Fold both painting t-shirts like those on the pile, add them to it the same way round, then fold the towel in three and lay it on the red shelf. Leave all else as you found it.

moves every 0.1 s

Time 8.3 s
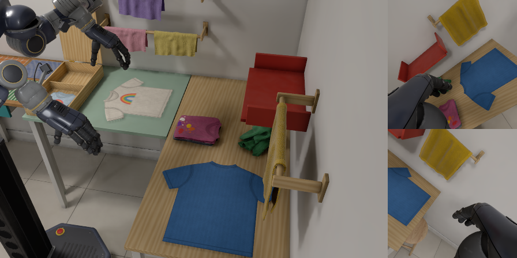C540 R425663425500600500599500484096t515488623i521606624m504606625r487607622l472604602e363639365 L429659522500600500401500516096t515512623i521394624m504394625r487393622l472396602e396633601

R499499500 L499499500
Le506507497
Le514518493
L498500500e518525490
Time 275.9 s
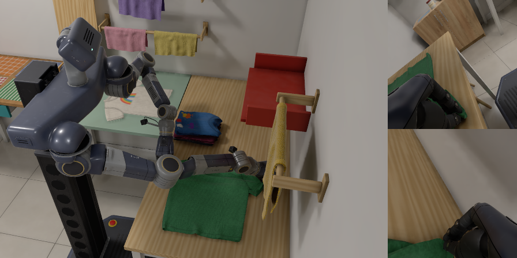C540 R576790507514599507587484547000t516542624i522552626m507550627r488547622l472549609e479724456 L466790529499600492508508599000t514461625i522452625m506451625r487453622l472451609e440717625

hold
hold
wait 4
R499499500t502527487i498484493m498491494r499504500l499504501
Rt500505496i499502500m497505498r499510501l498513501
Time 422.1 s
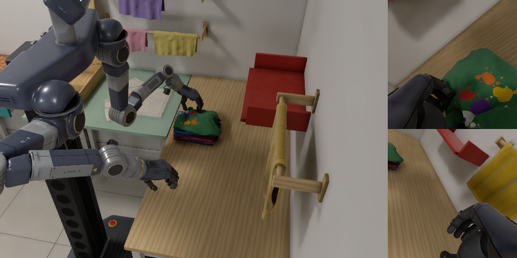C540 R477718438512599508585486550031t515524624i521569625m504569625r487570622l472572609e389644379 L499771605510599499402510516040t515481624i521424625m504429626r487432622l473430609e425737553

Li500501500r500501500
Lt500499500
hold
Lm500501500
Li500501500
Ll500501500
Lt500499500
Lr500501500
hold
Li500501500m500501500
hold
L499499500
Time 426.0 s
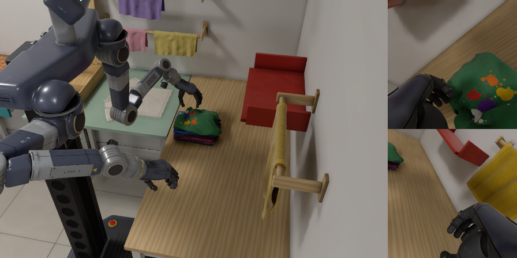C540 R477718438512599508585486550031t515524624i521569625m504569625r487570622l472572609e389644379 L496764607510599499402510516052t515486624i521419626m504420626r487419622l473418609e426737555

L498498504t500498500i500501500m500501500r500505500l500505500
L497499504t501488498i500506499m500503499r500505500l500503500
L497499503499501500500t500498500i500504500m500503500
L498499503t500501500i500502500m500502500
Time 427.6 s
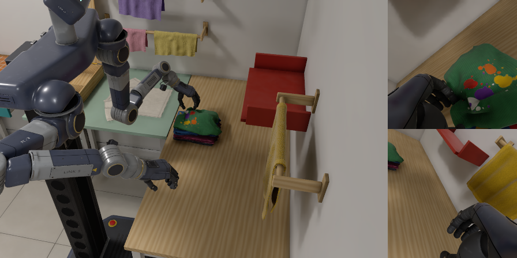C540 R477718438512599508585486550031t515524624i521569625m504569625r487570622l472572609e389644379 L495770610510599498402510517038t515479624i521427625m504427626r487426622l473424609e427737556

L499506500
L499506500
L499505500
L499503500
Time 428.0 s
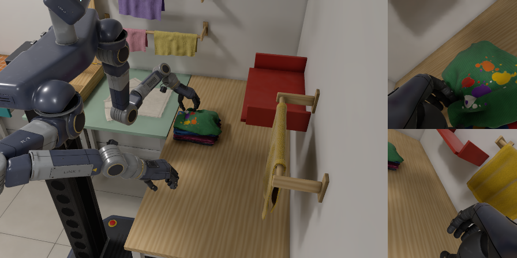C540 R477718438512599508585486550031t515524624i521569625m504569625r487570622l472572609e389644379 L495773610510599498402510517038t515479624i521427625m504427626r487426622l473424609e426737555

hold
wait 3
L498500501t500497500i500503500m500505499r500505500l500504500
L497500501t500496500i500504500l500505500
L497500501m500505500r500505500l500505500
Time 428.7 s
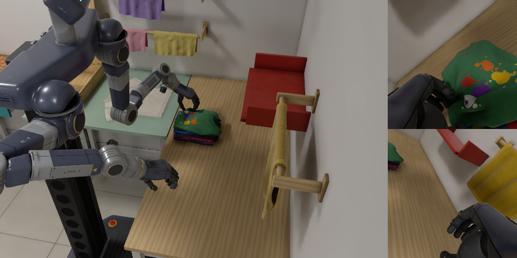C540 R477718438512599508585486550031t515524624i521569625m504569625r487570622l472572609e389644379 L495773610510599498402510517033t515477624i521429625m504430625r487430622l473427609e426737555

L497499501t500497500i500504500m500504500r500505500l500505500
L497499501t500497500i500504500m500504500r500505500l500505500
L497500500t500497500i500504500m500505500r500505500l500505500
L497500500t500497500i500504500m500504500r500505500l500505500
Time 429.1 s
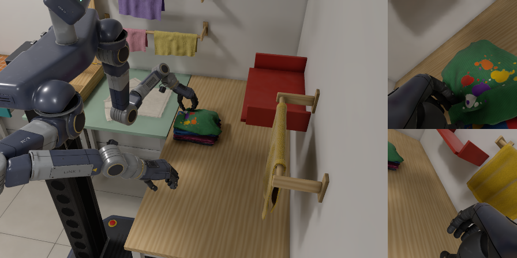C540 R477718438512599508585486550031t515524624i521569625m504569625r487570622l472572609e389644379 L494773610510599498402510517024t515473624i521433625m504435625r487436622l473433609e426737555

L496500501t500497500i500504500m500505500r500505500l500505500
Lt500496500i500504500m500505500r500506500l500505500
L497500501t500496500i500504500m500505500r500506500l500505500
L497499501t500496500i500504500m500505500r500506500l500505500
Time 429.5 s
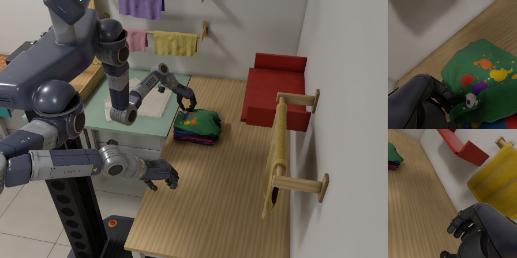C540 R477718438512599508585486550031t515524624i521569625m504569625r487570622l472572609e389644379 L493773611510599498402510517015t515469624i521438625m504441625r487443622l473439609e426737554

L497499500t500496500i500505500m500505500r500506500l500505500
L498500500t500496500i500505500m500505500r500506500l500505500
Lt500496500i500505500m500505500r500506500l500505500
Lt500496500i500506500m500506500l500505500
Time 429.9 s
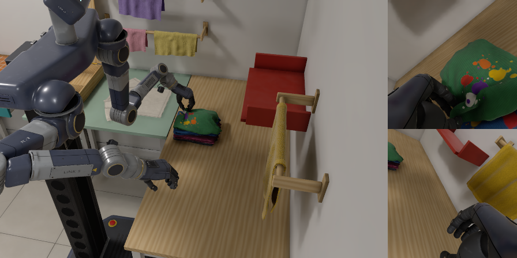C540 R477718438512599508585486550031t515524624i521569625m504569625r487570622l472572609e389644379 L492773611510599498402510517006t515465624i521442626m504447626r487450622l473446609e426737554

Lt500495500i500506500m500506500r500503499l500505500
Lt500494500i500507499m500506499l500504500
Lt500493500i499508498
Lt501490497
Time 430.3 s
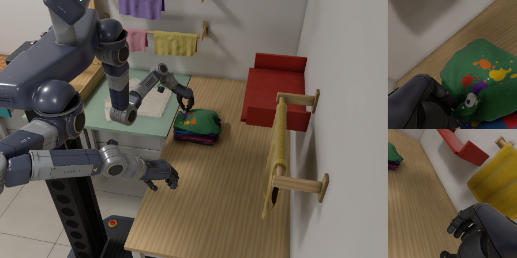C540 R477718438512599508585486550031t515524624i521569625m504569625r487570622l472572609e389644379 L492773611510599498402510517002t515465626i522447626m504450627r487453621l472451609e426737554

Lt502476491i498514495m501508496
Lt504465483i498520491m501512493
Lt505462481i498522490m502513493
hold
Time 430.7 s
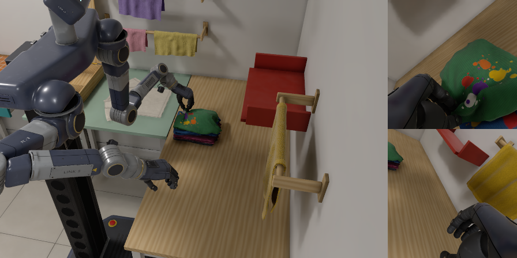C540 R477718438512599508585486550031t515524624i521569625m504569625r487570622l472572609e389644379 L492773611510599498402510517000t515463625i521448626m504450627r487453621l473451609e426737554

L498499501500500499500
L497498501500500497500m503509495
L495497502500500495500
L494497503499499494500
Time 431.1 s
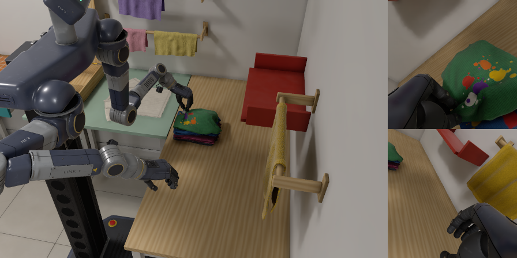C540 R477718438512599508585486550031t515524624i521569625m504569625r487570622l472572609e389644379 L491772611514599498402514517000t515462625i521447626m502454625r487453621l473451609e425737553

L494498502499499493500
L494499502499500492500
L493499503499500491500
L492499503499500491500
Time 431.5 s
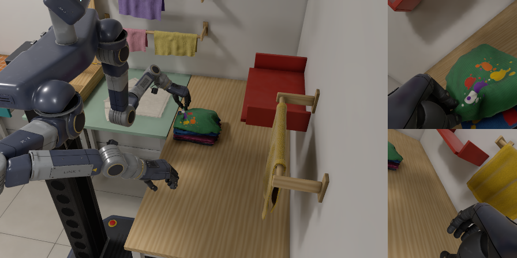C540 R477718438512599508585486550031t515524624i521569625m504569625r487570622l472572609e389644379 L489771612526596496405526516000t515462625i521447626m502454625r487453621l473451609e425737551

L492501502498500491500
L492502502498500491500
L493503503499500492500
L494503503499500493500
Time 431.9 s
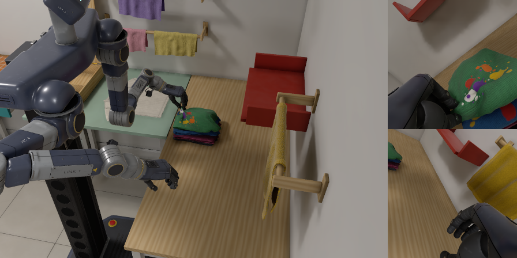C540 R477718438512599508585486550031t515524624i521569625m504569625r487570622l472572609e389644379 L487772613539592494409539515000t515462625i521447626m502454625r487453621l473451609e425737550

L495502502499500494500
L495502502499500494500
L496503501499500496500
hold
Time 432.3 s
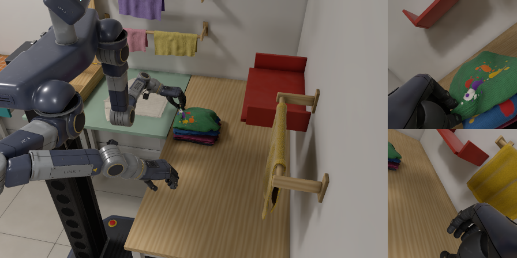C540 R477718438512599508585486550031t515524624i521569625m504569625r487570622l472572609e389644379 L486773613546588493413547514000t515462625i521447626m502454625r487453621l473451609e425737551

hold
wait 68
Lt504468485i498520492m502506496r500498501l499498500
Lt502486494i499505497m501495499r499489501l499493501
L498500500t500508499i500489500m501479502r500484501l498480501
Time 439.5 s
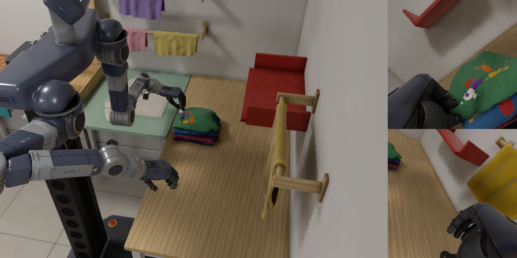C540 R477718438512599508585486550031t515524624i521569625m504569625r487570622l472572609e389644379 L486773613546588493413547514000t515461625i521446627m503452625r487450622l472449610e425737551

Lt500516500i500488498m501482500r500483500l500482500
L497500501t500519500i500484498m502486499r501491499
L496499501t500512500i500489499m501490499r501491499l501493499
L495499501t500503500i500495500m500494500l501495499
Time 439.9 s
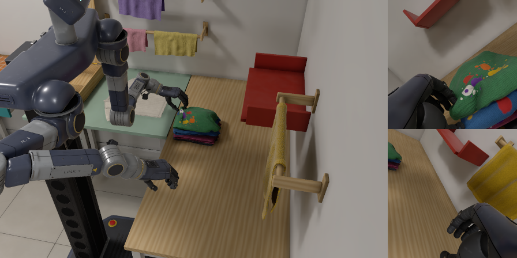C540 R477718438512599508585486550031t515524624i521569625m504569625r487570622l472572609e389644379 L485773613546588493413547514032t515477624i521429625m504432625r488434621l472430610e425737551

L494500501
L492499501i500501500
L490498502500501501500
L490498502m500501500
